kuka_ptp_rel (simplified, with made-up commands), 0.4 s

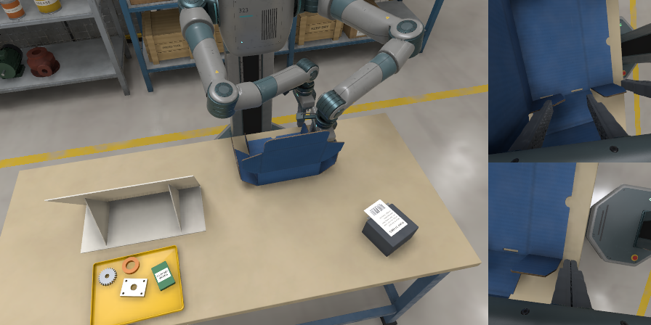R joints 78 -1 -97 112 -106 89 23, 387 123 39, 3 0 -100, -100 -2 -3, 0. L joints 94 27 -107 96 106 -80 -25, 559 121 93, -24 -1 -97, -97 0 24, 65. Torso joints 699. Base. Camera 1367 -257 1068, -62 9 -78, 18 98 -4

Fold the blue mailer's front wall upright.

R: PTP_REL {A1 2.10, A2 0.55, A3 1.39, A4 -0.89, A5 1.16, A6 0.40, A7 -1.46}
R: GRIP(5.0)
L: GRIP(65.6)
